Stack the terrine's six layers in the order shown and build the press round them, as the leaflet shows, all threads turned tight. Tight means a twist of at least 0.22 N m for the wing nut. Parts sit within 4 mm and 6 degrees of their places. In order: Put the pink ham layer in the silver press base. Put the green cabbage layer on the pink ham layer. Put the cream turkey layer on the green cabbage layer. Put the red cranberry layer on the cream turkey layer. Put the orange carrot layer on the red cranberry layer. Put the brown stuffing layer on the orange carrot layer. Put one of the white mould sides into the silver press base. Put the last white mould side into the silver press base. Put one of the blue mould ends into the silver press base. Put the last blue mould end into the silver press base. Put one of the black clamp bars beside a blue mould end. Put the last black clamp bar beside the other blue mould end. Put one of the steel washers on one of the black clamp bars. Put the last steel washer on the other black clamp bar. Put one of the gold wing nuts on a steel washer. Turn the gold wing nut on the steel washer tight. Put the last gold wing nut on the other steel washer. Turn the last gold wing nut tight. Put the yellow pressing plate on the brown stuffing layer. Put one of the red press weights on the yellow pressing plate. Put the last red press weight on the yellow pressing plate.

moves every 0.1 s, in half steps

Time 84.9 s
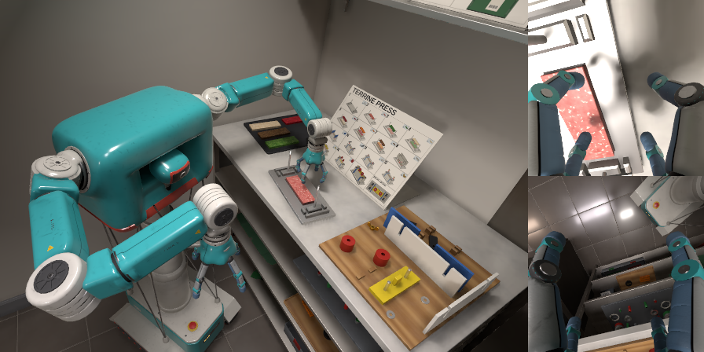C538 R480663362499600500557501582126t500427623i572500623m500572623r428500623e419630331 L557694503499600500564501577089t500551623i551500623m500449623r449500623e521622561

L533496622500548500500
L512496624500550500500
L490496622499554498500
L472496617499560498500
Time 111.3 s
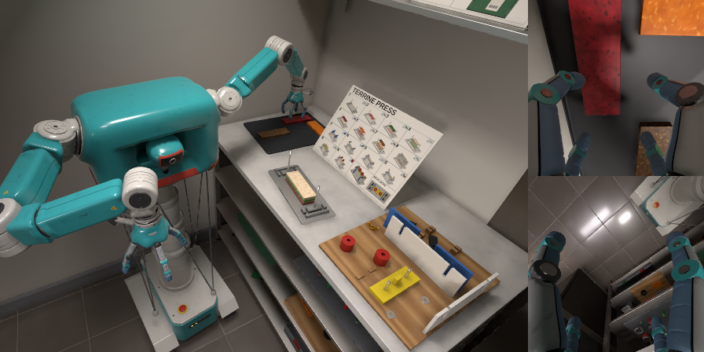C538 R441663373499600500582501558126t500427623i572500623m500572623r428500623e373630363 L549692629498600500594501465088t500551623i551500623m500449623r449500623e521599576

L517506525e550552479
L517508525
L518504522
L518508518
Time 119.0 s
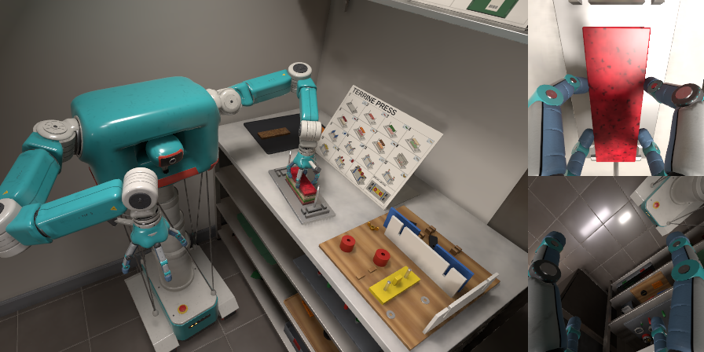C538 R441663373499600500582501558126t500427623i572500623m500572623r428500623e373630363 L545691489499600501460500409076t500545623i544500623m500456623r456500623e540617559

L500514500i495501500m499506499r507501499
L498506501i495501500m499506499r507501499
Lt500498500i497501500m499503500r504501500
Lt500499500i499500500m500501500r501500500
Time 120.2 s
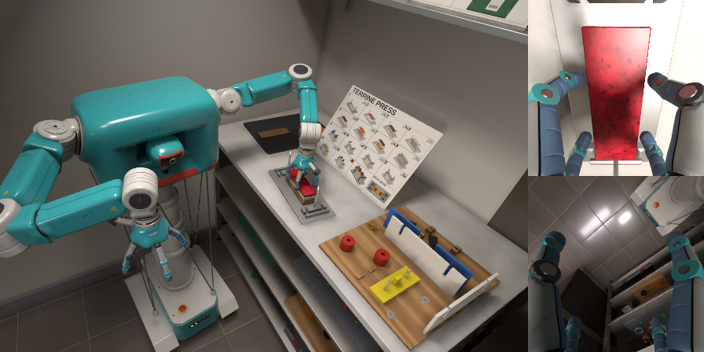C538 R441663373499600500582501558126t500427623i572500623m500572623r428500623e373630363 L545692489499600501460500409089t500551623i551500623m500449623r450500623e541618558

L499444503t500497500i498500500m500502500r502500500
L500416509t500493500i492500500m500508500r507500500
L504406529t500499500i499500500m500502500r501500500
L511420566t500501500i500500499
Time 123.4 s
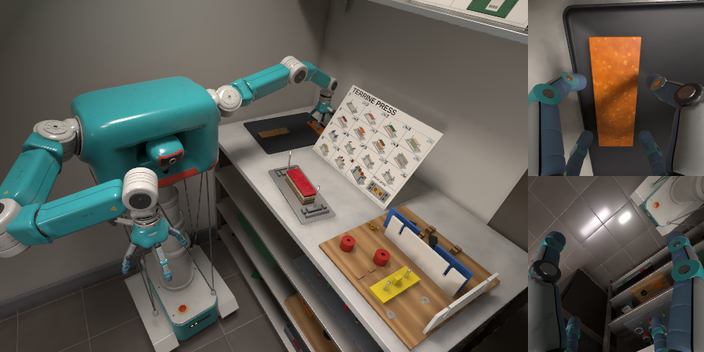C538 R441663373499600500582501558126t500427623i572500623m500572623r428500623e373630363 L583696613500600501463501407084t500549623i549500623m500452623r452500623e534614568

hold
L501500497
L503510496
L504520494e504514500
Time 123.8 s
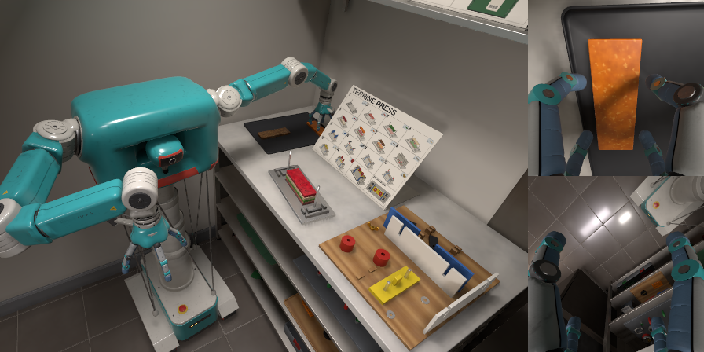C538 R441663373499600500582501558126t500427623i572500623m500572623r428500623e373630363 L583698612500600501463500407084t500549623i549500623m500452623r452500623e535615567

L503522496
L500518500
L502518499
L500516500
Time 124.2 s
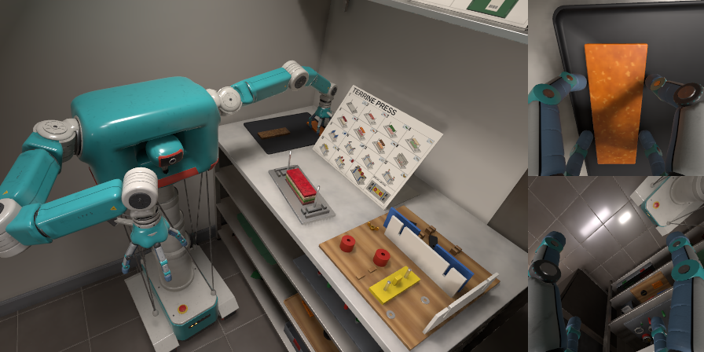C538 R441663373499600500582501558126t500427623i572500623m500572623r428500623e373630363 L584703612500600501463501407084t500549623i549500623m500452623r452500623e536618567

L498508501
L498502501
hold
Lt500495500i495500500m500505500r504500500
hold
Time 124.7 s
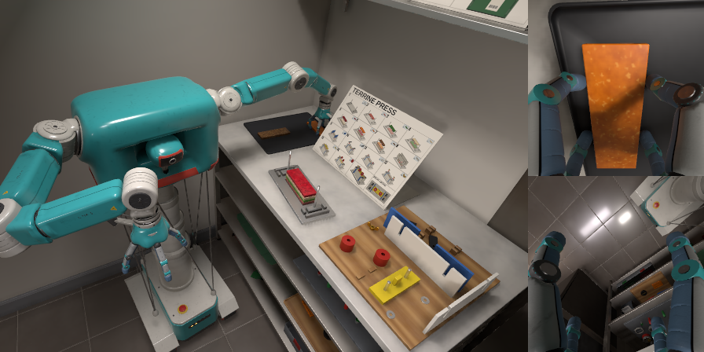C538 R441663373499600500582501558126t500427623i572500623m500572623r428500623e373630363 L584704612500600501463501407080t500547623i547500623m500453623r453500623e536619567

Lt500495500i495500500m500505500r505500500
Lt500499500i498500500m500502500r502500500
Lt500495499i492500499m500508499r507500499
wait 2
Lt500496500
hold
Li494500500
hold
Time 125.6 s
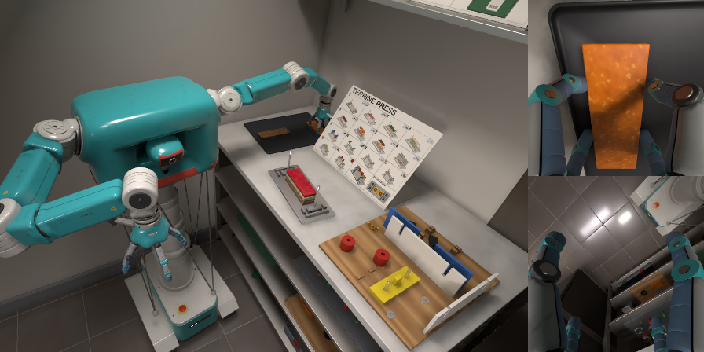C538 R441663373499600500582501558126t500427623i572500623m500572623r428500623e373630363 L583704612500600501463500407077t500545623i545500623m500455623r455500623e536619567

L498488501
L498470501
L498450501
L500432500
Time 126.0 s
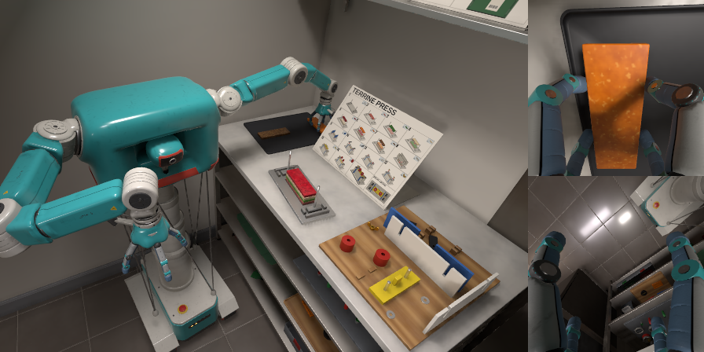C538 R441663373499600500582501558126t500427623i572500623m500572623r428500623e373630363 L583697612500600501463500407077t500545623i545500623m500455623r455500623e534615568

L501412502
L499392503e464442518
L497376499
L495368494
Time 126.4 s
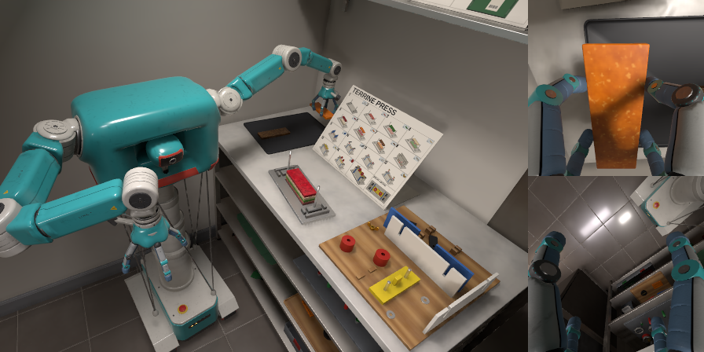C538 R441663373499600500582501558126t500427623i572500623m500572623r428500623e373630363 L583674612500600501463500407077t500545623i545500623m500455623r455500623e527603572

L489374479
L480388456
L468416429
L458456400
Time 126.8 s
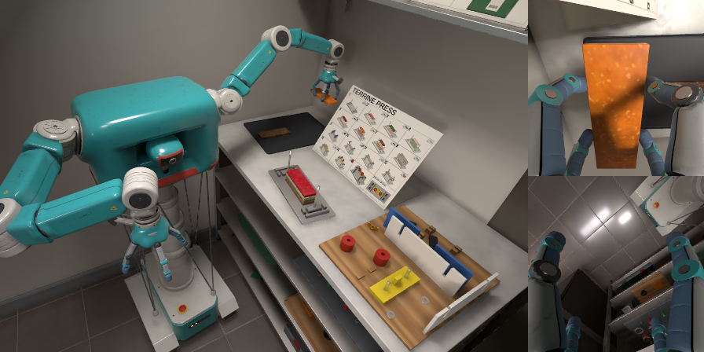C538 R441663373499600500582501558126t500427623i572500623m500572623r428500623e373630363 L579654603500600501463500407077t500545623i545500623m500455623r455500623e515587572

L453490385500502500500
L450508384
L456512399498502501500
L466508423e465488511
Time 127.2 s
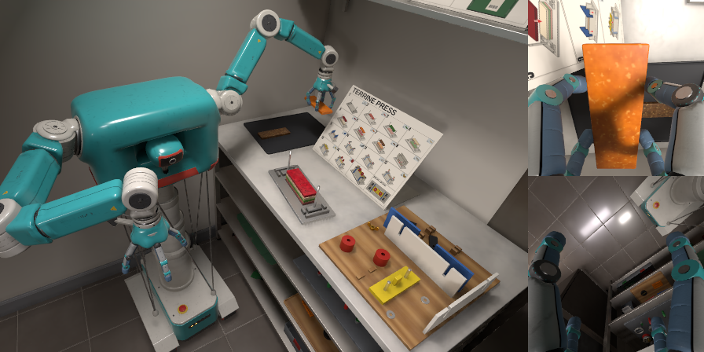C538 R441663373499600500582501558126t500427623i572500623m500572623r428500623e373630363 L569655577500600501462501407077t500545623i545500623m500455623r455500623e503573567

L474506444e464524552
L477506451e467550573
L478504448e476554564
L472506422e490536537
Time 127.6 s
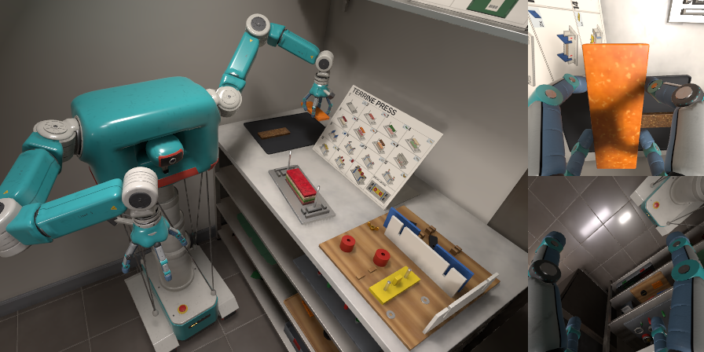C538 R441663373499600500582501558126t500427623i572500623m500572623r428500623e373630363 L564656564500600500462500408077t500545623i545500623m500455623r455500623e496581579

L466512394500500500500e502512508
L463512379e516498492
L463512378498502501500e529500487
L465514379e543510487
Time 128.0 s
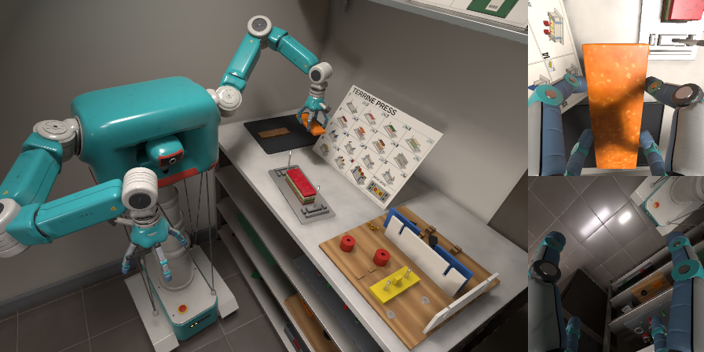C538 R441663373499600500582501558126t500427623i572500623m500572623r428500623e373629363 L556660538500600500460500408077t500545623i545500623m500455623r455500623e499582579

L470514379e558518482
L473512377e571524473
L475512376500500500500
L476514378
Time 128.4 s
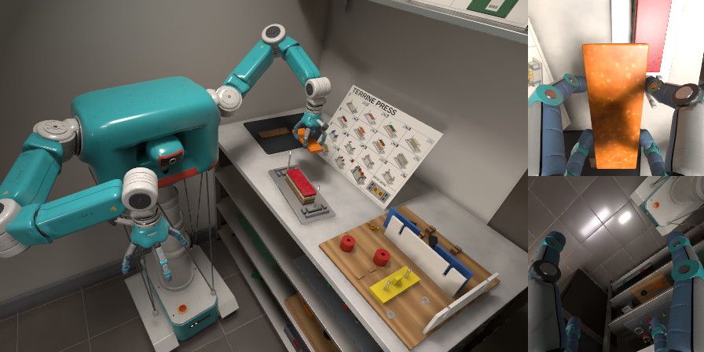C538 R441663373499600500582501558126t500427623i572500623m500572623r428500623e373630363 L551663511499600501460500408077t500545623i545500623m500455623r455500623e514588573

L477518379
L480532385497500499500
L482550399
L488568437498500501500
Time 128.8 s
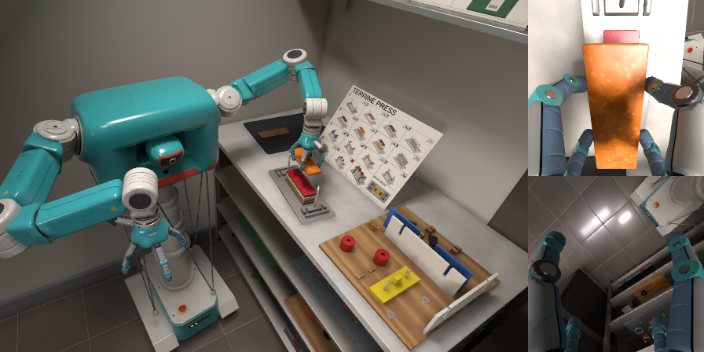C538 R441663373499600500582501558126t500427623i572500623m500572623r428500623e373630363 L547672488500600500459500409077t500545623i545500623m500455623r455500623e536605561

L494574474
L497562495
L498542501
L499520503
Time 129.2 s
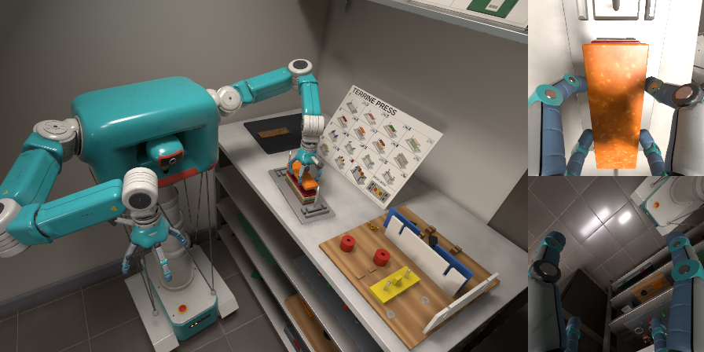C538 R441663373499600500582501558126t500427623i572500623m500572623r428500623e373630363 L546685487499600500460500409077t500545623i545500623m500455623r455500623e540613557

hold
hold
hold
L498498501
hold
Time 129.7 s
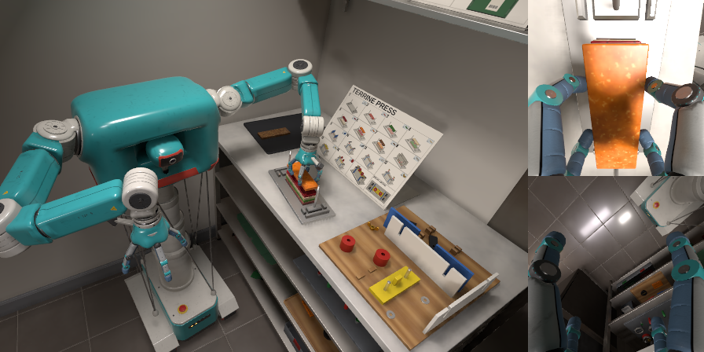C538 R441663373499600500582501558126t500427623i572500623m500572623r428500623e373630363 L546685487499600500459500409077t500545623i545500623m500455623r455500623e540613557

L500504500
L500514500
L500522500
L500522500
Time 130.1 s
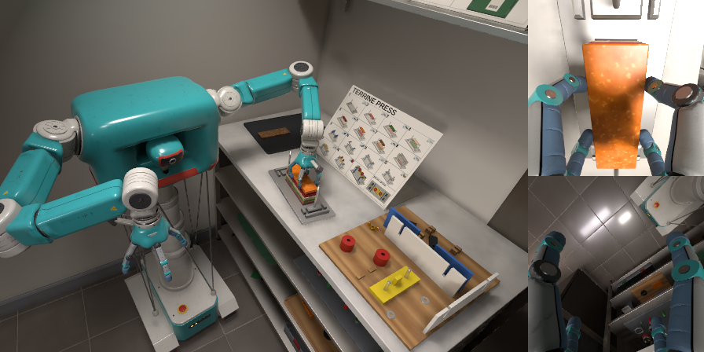C538 R441663373499600500582501558126t500427623i572500623m500572623r428500623e373630363 L546689486499600500459500409077t500545623i545500623m500455623r455500623e541615556

L498516501i493501499r506501500
hold
L499500503t500498500i497501500m500503500r503501500
Lt500499500i500500501m500500501r501500500
Lt500502500i502500500m500498500r499500500
Lt500503500i503500500m500497500r497500500
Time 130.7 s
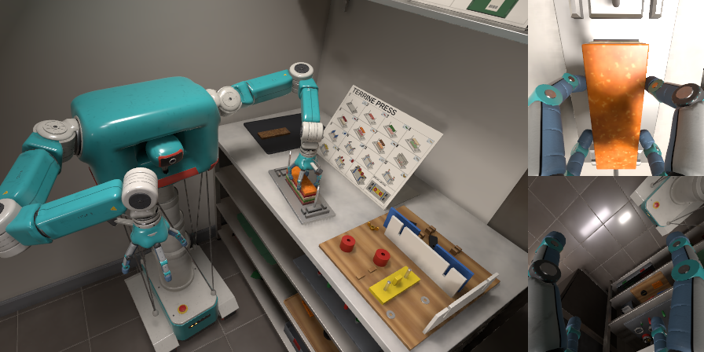C538 R441663373499600500582501558126t500427623i572500623m500572623r428500623e373630363 L546690486499600500459500409079t500546623i547500623m500454623r453500623e541616556

Lt500504500i504500500m500496500r496500500
Lt500505500i505500500m500495500r495500500
Li503500500
Lt500502500
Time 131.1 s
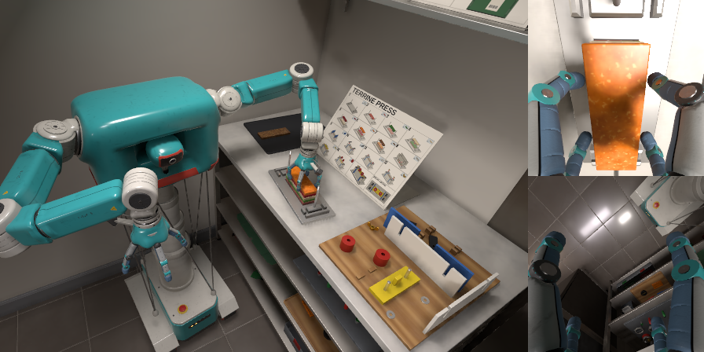C538 R441663373499600500582501558126t500427623i572500623m500572623r428500623e373630363 L546691487499600500459500409089t500551623i551500623m500449623r449500623e541616556

L499486503r499500500
L500466504
L509450527
L525446562500502500500
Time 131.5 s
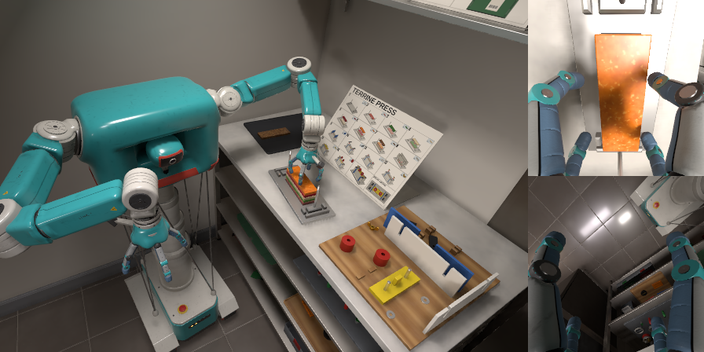C538 R441663372499600500582501558126t500427623i572500623m500572623r428500623e373630363 L548683490499600500459500409090t500551623i551500623m500449623r448500623e539611558

L535446590
L538448606
L536448614
L528446616e413428535
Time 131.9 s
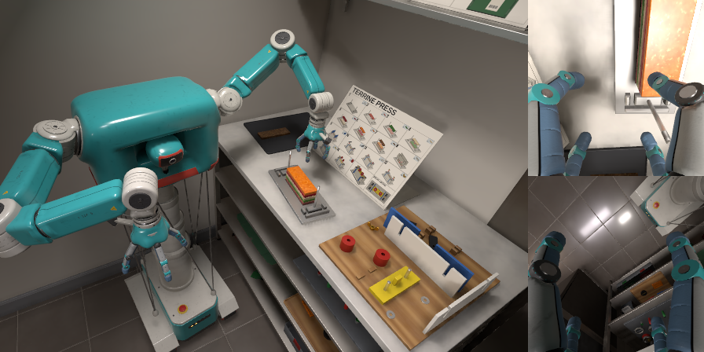C538 R441663373499600500582501558126t500427623i572500623m500572623r428500623e373630363 L556673514499600499459499409090t500551623i551500623m500449623r448500623e522591568

L518446619
L505446621503502501500
L496450616
L494456606
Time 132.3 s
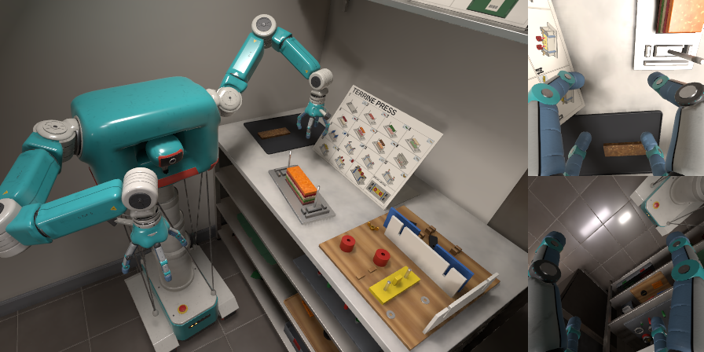C538 R441663373499600500582501558126t500427623i572500623m500572623r428500623e373630363 L557662539499600500459499409090t500551623i551500623m500449623r448500623e503580575

L495474583e450498525
L497498551e477510521
L498510523e495510512
L500506509
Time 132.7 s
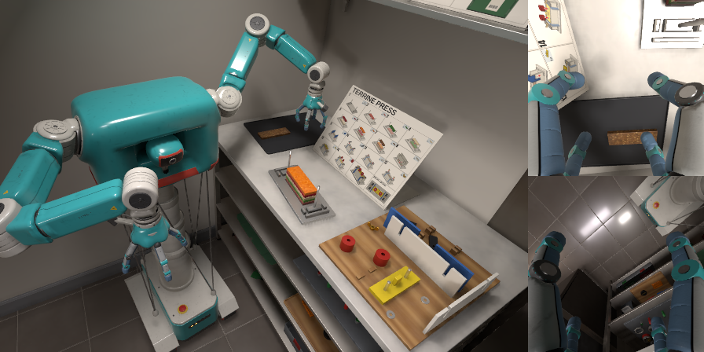C538 R441663373499600500582501558126t500427623i572500623m500572623r428500623e373630363 L556661548499600500459499409090t500551623i551500623m500449623r448500623e496581579

hold
hold
hold
B504500496
B515500484
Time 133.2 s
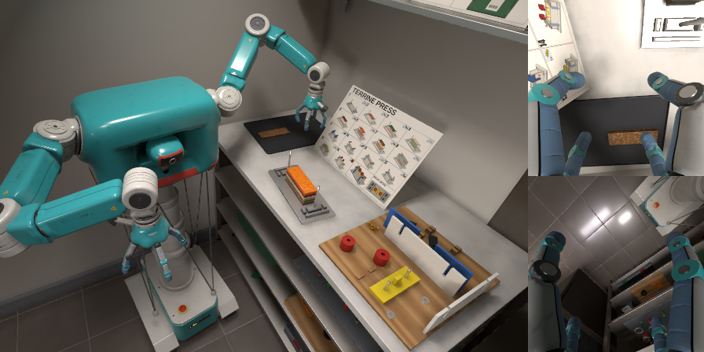C538 R441662372499600500582501558126t500427623i572500623m500572623r428500623e373630362 L556661548499600500459500409090t500551623i551500623m500449623r448500623e497581578

B530499466
R503502492 L504498489 B543499452
R500502491 L504498489 B551499443
B554498436
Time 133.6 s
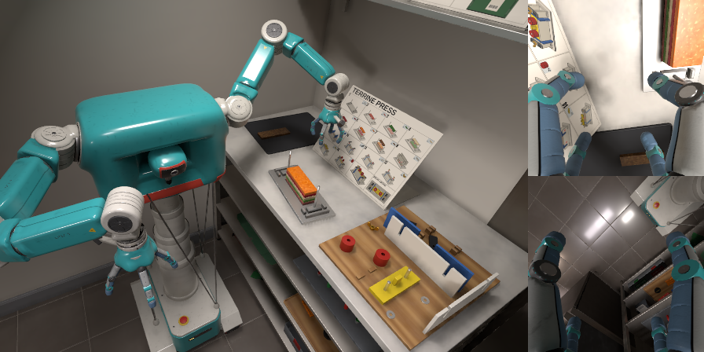C538 R436663355499600500588501548126t500427623i572500623m500572623r428500623e368630353 L572661515499600500448500414090t500551623i551500623m500449623r448500623e516581553

L500498500 B551496440
B543495453
B531495474
L498498510 B517493500
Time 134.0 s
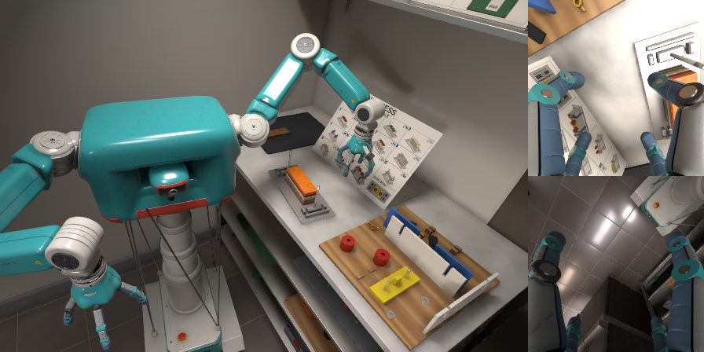C538 R424663338499600501595500532126t500427623i572500623m500572623r428500623e356630348 L585661473499600501435500424090t500551623i551500623m500449623r448500623e538581519

R501494511 B512492512
B521493509
L501498497 B535493508
B545495516
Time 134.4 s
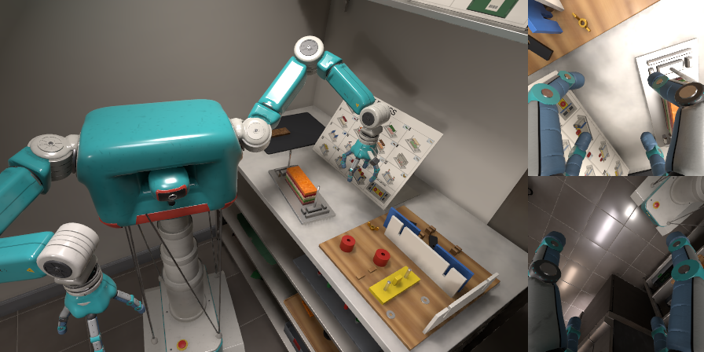C538 R425662329500600500595500531126t500427623i572500623m500572623r428500623e358630339 L588661462499600500433500426090t500551623i551500623m500449623r448500623e541581508

B546496519
B539496519
B525496519
B511496520
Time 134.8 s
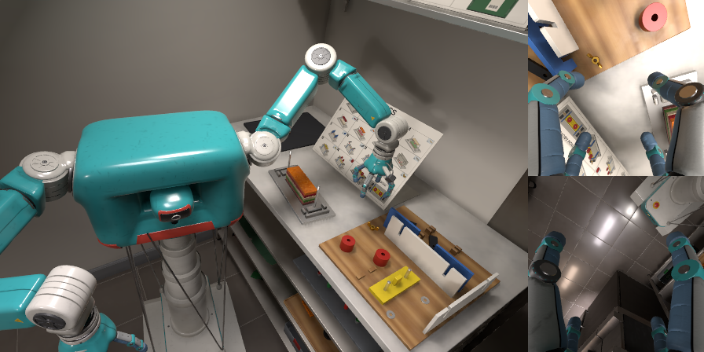C538 R432663313499600501595500532126t500427623i572500623m500572623r428500623e364630324 L594661447499600501434500425090t500551623i551500623m500449623r448500623e545581494

Le500508509 B503497521
R499494507 B501498523
L498498501 B501499532
B501499543
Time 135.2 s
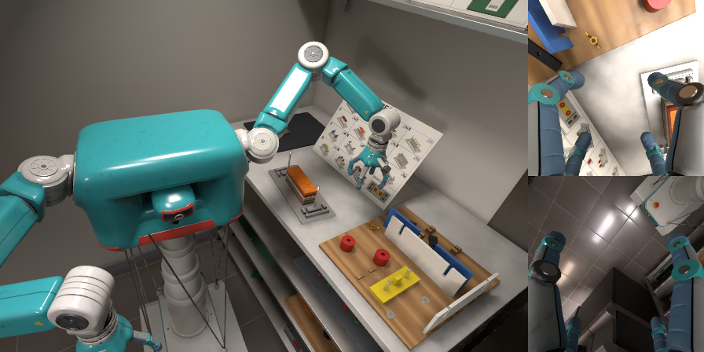C538 R440663313499600500592501538126t500427623i572500623m500572623r428500623e372630318 L591661458499600500439500420090t500551623i551500623m500449623r448500623e540582502

R502498499 L501498502500498500500 B501500555
B501501562
R501498502 L499498503e499506507 B501503568
B501504574
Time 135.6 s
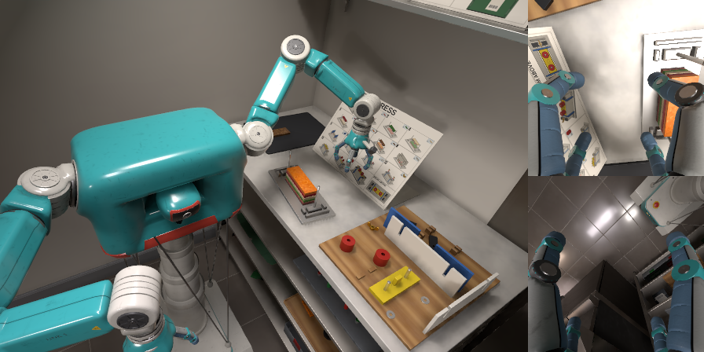C538 R460663314499600500584501554126t500427623i572500623m500572623r428500623e391630308 L584661484499600500455500411090t500551623i551500623m500449623r448500623e526582519

R501498502 B501506578
B502508579
B502510578
B502511575
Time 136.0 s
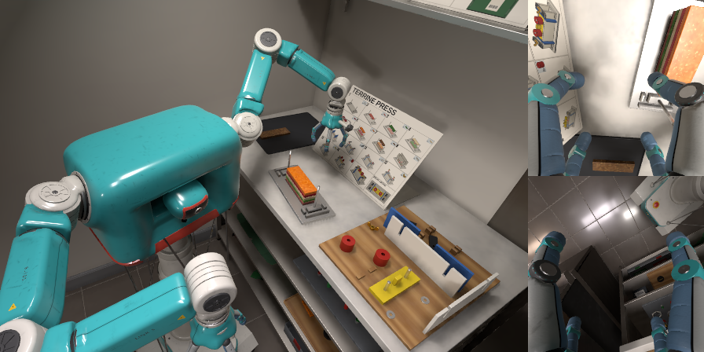C538 R486663322499600500570501572126t500427623i572500623m500572623r428500623e421630300 L567661516499600500477500403090t500551623i551500623m500449623r448500623e502583536

B501513568
B501516560
B502517555
B503518550
